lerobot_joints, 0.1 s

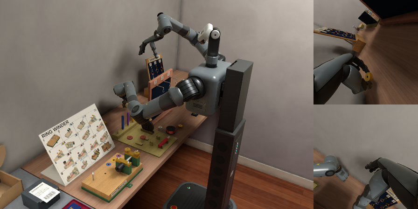R joints 90 61 -45 105 -104 101 -121, 502 -68 431, 0 0 -100, 100 0 0, 96, tips 17 -13 122, 29 106 123, 6 107 125, -18 107 121. L joints 45 29 -45 83 73 -54 -61, 640 -10 51, 36 -11 -93, 10 99 -8, 11, tips 16 -27 124, 25 -65 125, 6 -44 65, -13 -42 58. Torso joints 656. Base. Camera -502 1527 1069, 44 -76 -47, -85 -52 4
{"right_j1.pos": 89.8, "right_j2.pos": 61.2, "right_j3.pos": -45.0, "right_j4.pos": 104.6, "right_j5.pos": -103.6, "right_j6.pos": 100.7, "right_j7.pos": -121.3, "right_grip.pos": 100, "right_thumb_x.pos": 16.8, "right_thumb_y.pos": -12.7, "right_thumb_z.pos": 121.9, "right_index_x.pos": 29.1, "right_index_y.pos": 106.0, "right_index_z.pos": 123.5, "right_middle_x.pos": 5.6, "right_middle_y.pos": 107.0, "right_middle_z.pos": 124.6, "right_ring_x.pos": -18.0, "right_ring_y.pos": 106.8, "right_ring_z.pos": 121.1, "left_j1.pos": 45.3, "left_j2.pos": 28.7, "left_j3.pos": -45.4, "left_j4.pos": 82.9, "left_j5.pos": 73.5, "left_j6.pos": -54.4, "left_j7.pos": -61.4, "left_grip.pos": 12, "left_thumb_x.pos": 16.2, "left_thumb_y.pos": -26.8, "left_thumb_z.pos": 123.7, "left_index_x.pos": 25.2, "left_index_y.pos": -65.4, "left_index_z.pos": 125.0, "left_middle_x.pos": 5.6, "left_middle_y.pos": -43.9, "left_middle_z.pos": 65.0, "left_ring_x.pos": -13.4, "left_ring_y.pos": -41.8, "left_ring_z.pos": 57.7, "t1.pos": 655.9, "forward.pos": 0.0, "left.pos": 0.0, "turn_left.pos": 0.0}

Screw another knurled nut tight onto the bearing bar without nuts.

{"right_j1.pos": 89.8, "right_j2.pos": 61.2, "right_j3.pos": -45.0, "right_j4.pos": 104.6, "right_j5.pos": -103.6, "right_j6.pos": 100.7, "right_j7.pos": -121.3, "right_grip.pos": 100, "right_thumb_x.pos": 16.8, "right_thumb_y.pos": -12.7, "right_thumb_z.pos": 121.9, "right_index_x.pos": 29.1, "right_index_y.pos": 105.9, "right_index_z.pos": 123.5, "right_middle_x.pos": 5.6, "right_middle_y.pos": 107.0, "right_middle_z.pos": 124.6, "right_ring_x.pos": -18.0, "right_ring_y.pos": 106.8, "right_ring_z.pos": 121.1, "left_j1.pos": 39.8, "left_j2.pos": 36.5, "left_j3.pos": -42.3, "left_j4.pos": 94.4, "left_j5.pos": 70.8, "left_j6.pos": -54.8, "left_j7.pos": -53.7, "left_grip.pos": 0, "left_thumb_x.pos": 17.2, "left_thumb_y.pos": -33.8, "left_thumb_z.pos": 121.7, "left_index_x.pos": 24.2, "left_index_y.pos": -57.4, "left_index_z.pos": 123.0, "left_middle_x.pos": 5.6, "left_middle_y.pos": -44.7, "left_middle_z.pos": 64.5, "left_ring_x.pos": -13.4, "left_ring_y.pos": -42.5, "left_ring_z.pos": 56.9, "t1.pos": 655.9, "forward.pos": 0.0, "left.pos": 0.0, "turn_left.pos": 0.0}
